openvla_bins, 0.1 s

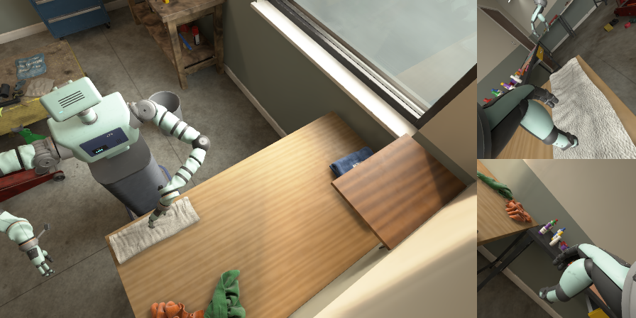R -794 454 1076, 15 71 69, 50 54 -67, 46, tips 12 10 105, 18 69 105, 3 69 105. L -399 302 1265, -6 53 84, 65 -62 44, 65, tips 13 0 104, 17 -79 106, 4 -78 106. Base. Camera 1342, 3 -48 -88

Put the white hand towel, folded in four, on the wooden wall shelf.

128 128 128 128 128 128 147 128 128 128 128 128 128 128 128 128 124 134 128 129 136 139 208 128 128 128 128 128 128 128 128 128 128 128 128
